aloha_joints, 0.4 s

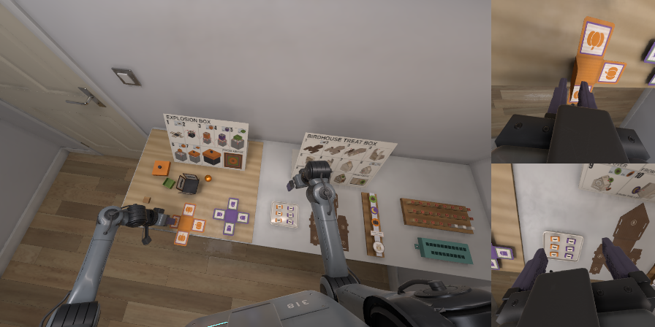R joints -12 -1 7 111 2 -99 -10, 359 -293 202, 0 0 -100, 0 -100 0, 94. L joints 4 36 -16 75 -73 -37 60, 339 338 87, -8 -23 -97, -33 -91 24, 22. Torso joints 762. Base. Camera 215 -11 989, 35 -7 -93, -20 -98 0
[0.069, 0.637, -0.278, 1.307, -1.280, -0.643, 1.039, 0.23, -0.208, -0.021, 0.129, 1.932, 0.041, -1.723, -0.171, 1.00, 0.762, 0.000, 0.000, 0.000]

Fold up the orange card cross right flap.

[-0.083, 0.701, -0.208, 1.504, -1.235, -0.579, 1.311, 0.23, -0.210, -0.021, 0.130, 1.933, 0.041, -1.723, -0.172, 1.00, 0.762, 0.000, 0.000, 0.000]
